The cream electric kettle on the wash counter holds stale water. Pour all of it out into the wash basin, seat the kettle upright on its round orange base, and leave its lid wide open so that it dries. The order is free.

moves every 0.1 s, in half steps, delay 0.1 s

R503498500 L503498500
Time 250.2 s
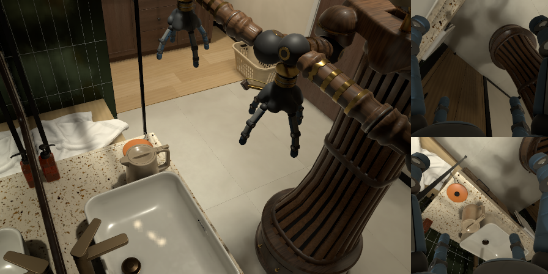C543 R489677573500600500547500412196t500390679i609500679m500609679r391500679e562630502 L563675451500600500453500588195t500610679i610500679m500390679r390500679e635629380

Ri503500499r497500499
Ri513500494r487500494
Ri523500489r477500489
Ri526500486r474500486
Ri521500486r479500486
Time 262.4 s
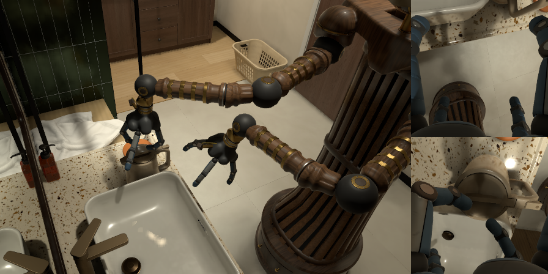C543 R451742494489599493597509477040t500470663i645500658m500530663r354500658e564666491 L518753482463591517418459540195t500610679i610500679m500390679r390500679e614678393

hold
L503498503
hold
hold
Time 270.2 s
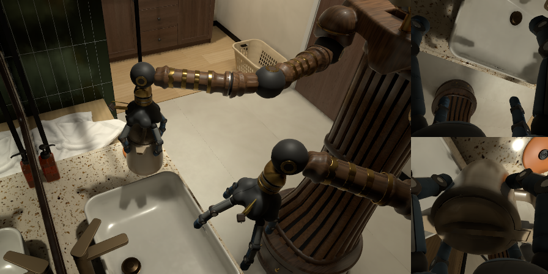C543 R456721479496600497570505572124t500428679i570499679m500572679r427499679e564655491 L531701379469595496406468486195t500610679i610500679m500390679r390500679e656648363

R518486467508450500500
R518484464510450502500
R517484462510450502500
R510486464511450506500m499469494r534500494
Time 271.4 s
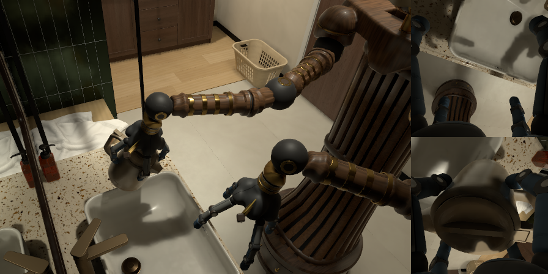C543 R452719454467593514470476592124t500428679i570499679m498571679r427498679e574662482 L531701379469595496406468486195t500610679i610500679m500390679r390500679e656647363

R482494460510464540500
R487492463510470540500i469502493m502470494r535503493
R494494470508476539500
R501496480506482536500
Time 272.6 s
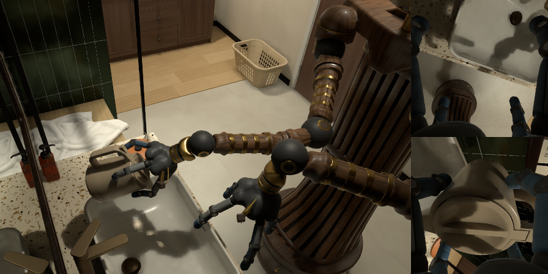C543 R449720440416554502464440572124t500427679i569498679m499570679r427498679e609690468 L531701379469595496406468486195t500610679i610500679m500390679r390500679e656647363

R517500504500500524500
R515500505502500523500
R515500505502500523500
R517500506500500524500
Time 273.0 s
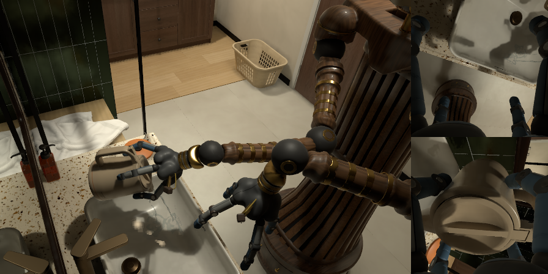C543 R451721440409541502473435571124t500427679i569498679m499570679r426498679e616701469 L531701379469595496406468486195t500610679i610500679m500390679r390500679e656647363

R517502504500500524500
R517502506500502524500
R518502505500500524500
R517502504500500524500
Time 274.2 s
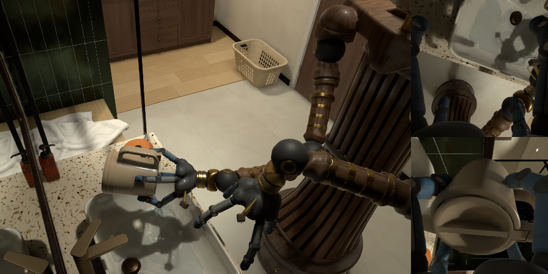C543 R461723439400498503504429571124t500427679i569498679m499570679r427498679e622738489 L531701379469595496406468486195t500610679i610500679m500390679r390500679e655647363

R515494505501500521500
R510494505501500513500
hold
hold
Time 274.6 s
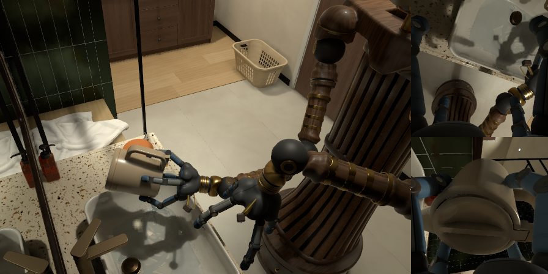C543 R464723439401485503512430570124t500427679i569498679m499570679r427498679e620745497 L531701379469595496406468486195t500610679i610500679m500390679r390500679e655648363

hold
hold
hold
hold
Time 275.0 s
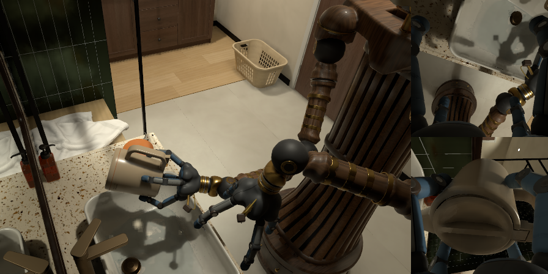C543 R464723439401485503512430570124t500427679i569498679m499570679r427498679e619745497 L531701379469595496406468486195t500610679i610500679m500390679r390500679e655648363

hold
hold
hold
hold
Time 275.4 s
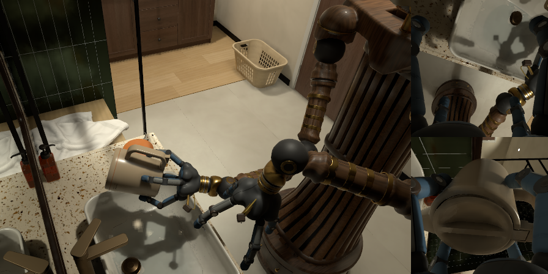C543 R464723439401485503512430570124t500427679i569498679m499570679r427498679e619745497 L531701379469595496406468486195t500610679i610500679m500390679r390500679e655648363

hold
hold
hold
hold
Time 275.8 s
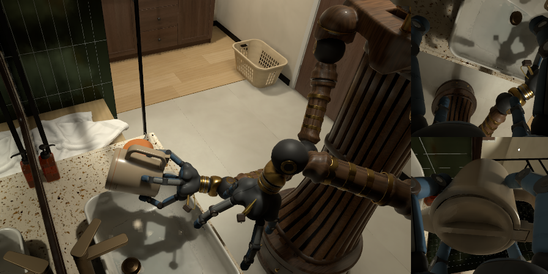C543 R464723439401485503512430570124t500427679i569498679m499570679r427498679e619745497 L531701379469595496406468486195t500610679i610500679m500390679r390500679e655648363

R501492504500500500500
R491488505499500487500
R479482506498500474500
R474478505499502466500e502420425
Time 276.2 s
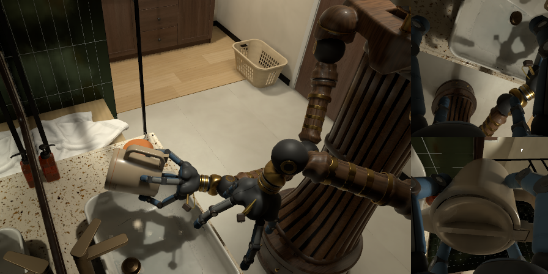C543 R462723440401490503509429570124t500427679i569498679m499570679r427498679e621743494 L531701379469595496406468486195t500610679i610500679m500390679r390500679e655648363

R474478505497502462500e486416434
R471478507496502460500e467418449
R471476513493508457500e447410457
R472478520492516453500e434390458
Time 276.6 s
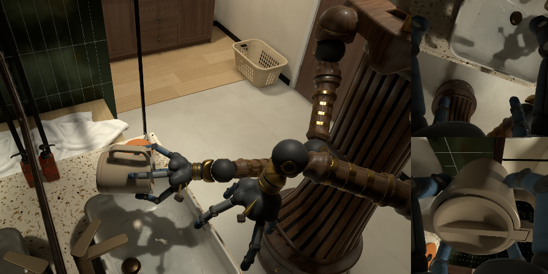C543 R456720440402519504489431572124t500427679i569497679m499570679r427498679e620725479 L531701378469595496406468486195t500610679i610500679m500390679r390500679e655648364

R478476523489522450500e421374464
R483476529487530450500
R486478538485536454500
R488478543482540457500
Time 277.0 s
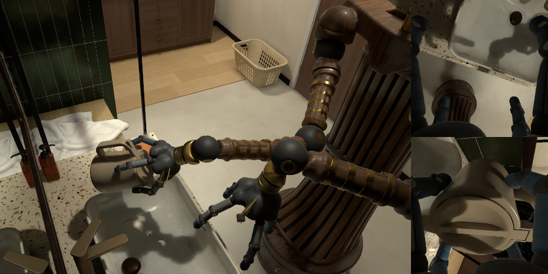C543 R451719445419556517478444579124t500427679i569497679m499570679r427498679e604698471 L531701379469595496406468486195t500610679i610500679m500390679r390500679e655648364

R495482556479542462500t499518498i470502493r536502493
R501484567474546469500
R510490575473550476500
R515492581472554485500
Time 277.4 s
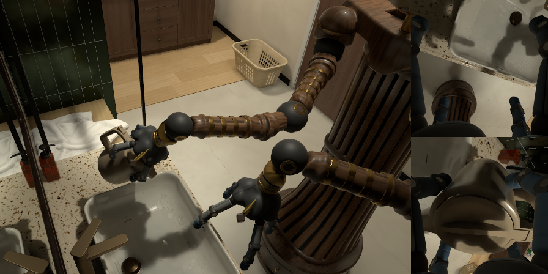C543 R450717457447580528492463592124t500427679i570498679m499570679r427498679e584677476 L531701379469595496406468486195t500610679i610500679m500390679r390500679e656648363

R519498586474556489500
R519498589473556492500
R519498591473556492500
R520498590473556492500
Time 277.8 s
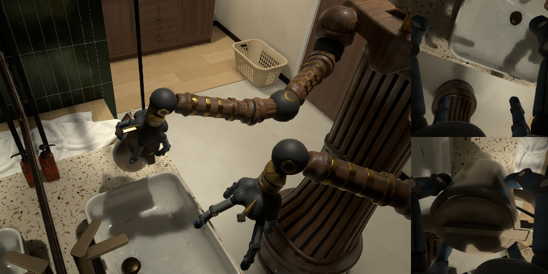C543 R454717475468591527529482594124t500427679i570498679m499570679r427498679e577671480 L531701379469595496406468486195t500610679i610500679m500390679r390500679e656648363

R520498590473556492500
R520498590475556490500
R518498587475556490500
R515502587475556490500
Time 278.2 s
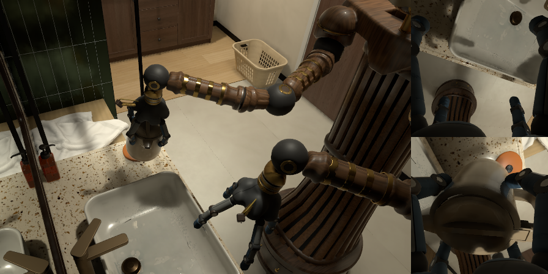C543 R458718494485598516565498576124t500427679i570498679m500570679r427498679e573666483 L531701379469595496406468486195t500610679i610500679m500390679r390500679e656648363

R508504585476556495500
R501508581480558496500
R493514575483558496500e457508539
R483520570486560499500e456512541
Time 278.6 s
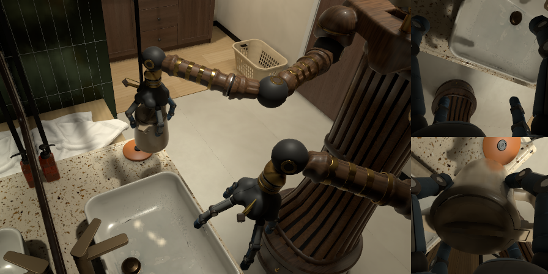C543 R460721511494600502592505540124t500427679i570498679m500570679r427498679e567663488 L531701379469595496406468486195t500610679i610500679m500390679r390500679e656648363

R472526564490560501500
R465528557493560504500
R460532554494562505500
R455532552497562506500
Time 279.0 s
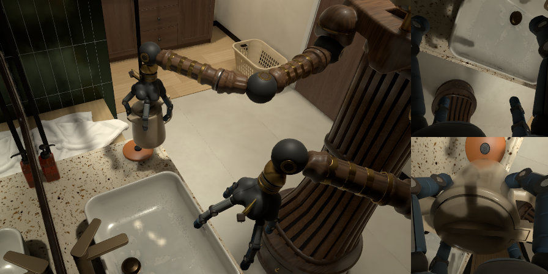C543 R454728525493600496600507494124t500427679i570498679m500570679r427498679e559665496 L531701379469595496406468486195t500610679i610500679m500390679r390500679e656647363

R454536548497562506500
R454540545497562506500t499518498i470502494m499471495r537501493
R463548539497550506500
R475556529498534504500
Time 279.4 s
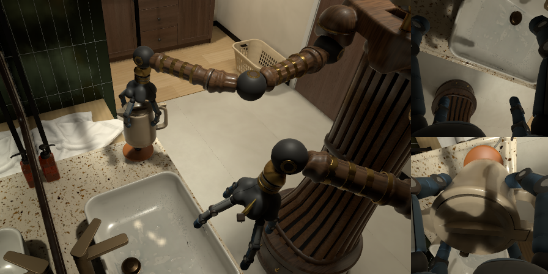C543 R443737535488599498585509448124t500427679i570498679m500570679r427498679e552669505 L531701379469595496406468486195t500610679i610500679m500390679r390500679e656647363

R488558514500520503500t499518498r536501493
R498556504
R503546500
R501534501
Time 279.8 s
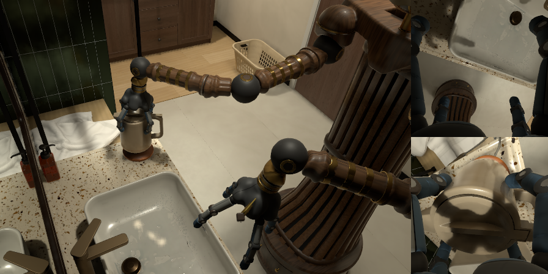C543 R438751539486599500574510433124t500427679i570498679m500570679r427498679e549676509 L531701379469595495406468486195t500610679i610500679m500390679r390500679e656647363

R501522501
R503514503
R504510502
R503508500
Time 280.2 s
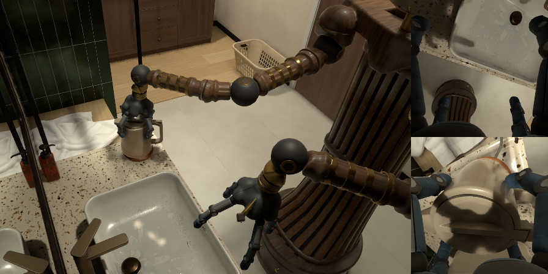C543 R438759539486599500574511434124t500427679i570498679m500570679r427498679e549680510 L531701379469595496406468486195t500610679i610500679m500390679r390500679e656647363

R503504500
hold
hold
hold
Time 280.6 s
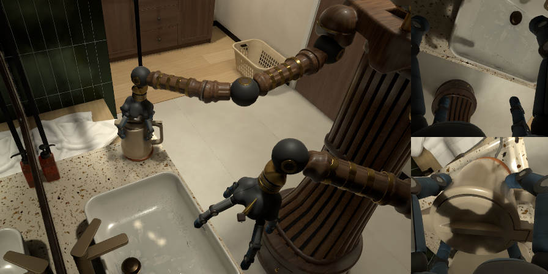C543 R438760539486599499574510434124t500427679i570498679m500570679r427498679e549680511 L531701379469595496406468486195t500610679i610500679m500390679r390500679e656647363

R501496501
hold
Rt499518498i471502494m498471495r535500493
R504496502
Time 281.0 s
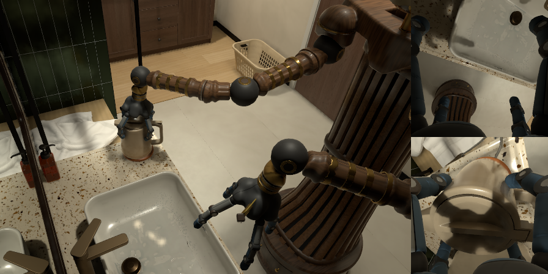C543 R438760539486599499574510434124t500427679i570498679m500570679r427498679e549680511 L531701379469595496406468486195t500610679i610500679m500390679r390500679e656648363

hold
R504494502
hold
R501494501
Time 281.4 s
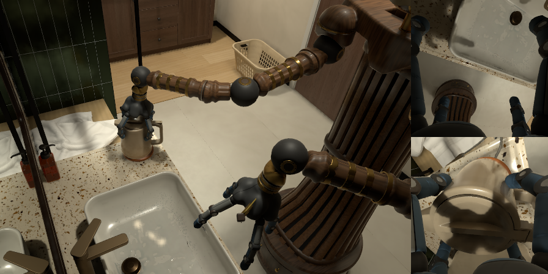C543 R438760539486599500574510434124t500427679i570498679m499570679r427498679e549680510 L531701379469595496406468486195t500610679i610500679m500390679r390500679e656647363

hold
R504494502
hold
hold
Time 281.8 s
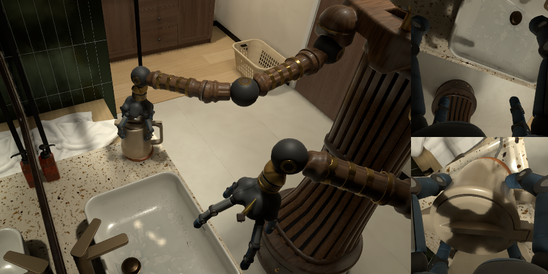C543 R438760539486599500574510434124t500427679i570498679m499570679r427498679e549680510 L531701379469595496406468486195t500610679i610500679m500390679r390500679e656647363

hold
R503498503t499513499i478501496m499478497r527501496
Rt500504500i492500500m500492500r509500500
Rt500499500i501500500m500501500r499500500
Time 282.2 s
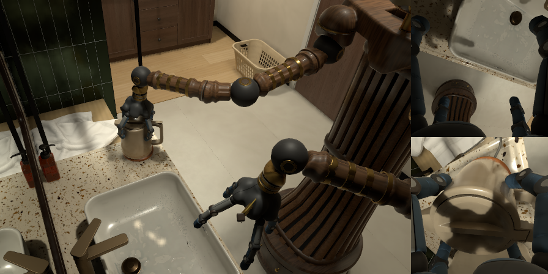C543 R438760539486599499574510434124t500427679i570498679m499570679r427498679e549680510 L531701379469595496406468486195t500610679i610500679m500390679r390500679e656647363

Rt500499500i501500500m500501500r499500500
Rt500499500i502501500m500502500r499500500
Rt500498500i502501500m500502500r499500500
Rt500495500i507501500m500507500r495501500
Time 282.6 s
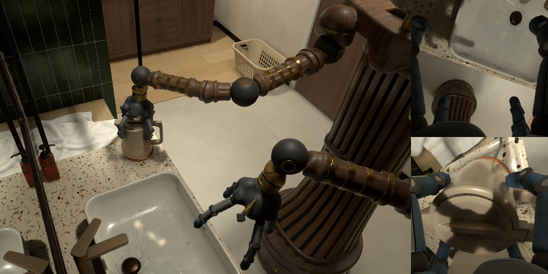C543 R438759539486599500574510434128t500425679i572498679m499572679r424497679e549680510 L531701379469595496406468486195t500610679i610500679m500390679r390500679e656647363

Rt500489500i512501500m501512500r489502500
R501498501t500492500i511501500r491502500
Rr496501500
hold
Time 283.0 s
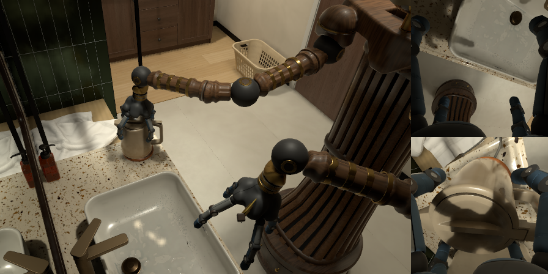C543 R439759539485599500574511434148t500415679i582499679m500582679r415499680e549680510 L531701379469595496406468486195t500610679i610500679m500390679r390500679e656647363

hold
hold
hold
R501480501
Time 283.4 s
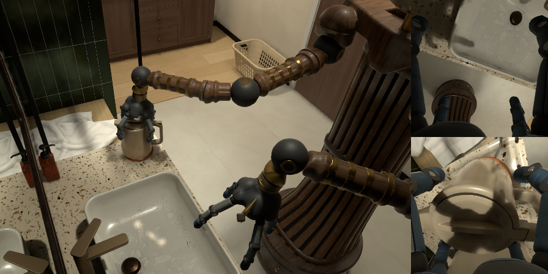C543 R438759539485599500574511434150t500415679i584499679m500584679r415499679e549680510 L531701379469595496406468486195t500610679i610500679m500390679r390500679e656648363

R501460501499500499500
R501438501
R501428504499502499500
R501436501496512501500
